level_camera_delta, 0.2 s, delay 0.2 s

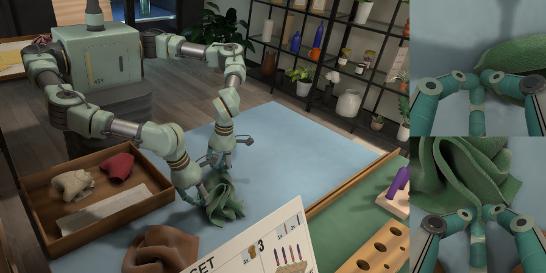R 28 662 675, 42 91 3, -24 14 -96, 2, tips 0 -8 148, 10 6 149, -7 4 149. L 93 685 861, 1 100 -1, 49 -1 -87, 2, tips 0 12 144, 4 -4 142, -7 -5 144. Base. Camera 712, 3 54 84, 100 -6 0

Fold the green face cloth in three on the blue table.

R488484502510526501516t500521488i475485482m526485481 L500467499500500500498t500488494i491507493m514509491 B500500500
